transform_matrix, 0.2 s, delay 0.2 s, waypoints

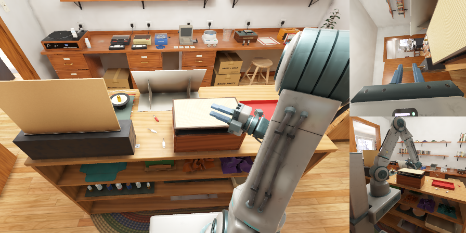R 453 -25 309, 60 80 -1, 0 -1 -100, 26. Base. Head -3 45. Camera -6 147 736, 71 -4 -70, -5 -100 0
matrix: 0.803 -0.005 0.596 0.453 -0.596 -0.012 0.803 -0.025 0.003 -1.000 -0.012 0.309; gripper: 0.026
base: 0.000 0.000 0.000
head: -0.051 0.786

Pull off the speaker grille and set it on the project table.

matrix: 0.727 -0.003 0.687 0.452 -0.687 -0.014 0.727 -0.056 0.007 -1.000 -0.012 0.269
base: -0.001 0.000 0.001
head: -0.047 0.786
